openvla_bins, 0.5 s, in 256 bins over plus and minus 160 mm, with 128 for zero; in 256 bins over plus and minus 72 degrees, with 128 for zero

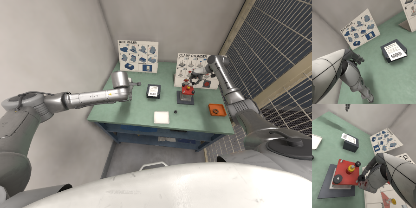R 307 -176 849, 0 58 81, -86 -42 30, 11, tips 15 32 134, 17 68 135, 7 49 67, -12 47 60. L -173 -86 731, 0 58 81, 16 80 -57, 104, tips 9 10 133, 25 -112 135, 6 -113 135, -11 -113 131. Base. Camera 755, 0 -58 -82

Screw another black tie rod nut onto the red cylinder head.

128 135 138 128 128 128 0 129 132 127 129 124 127 128 128 128 128 128 128 128 128 128 128 128 128 255 128 128 128 128 128 128 128 128 128 128 128 128 128 128 128
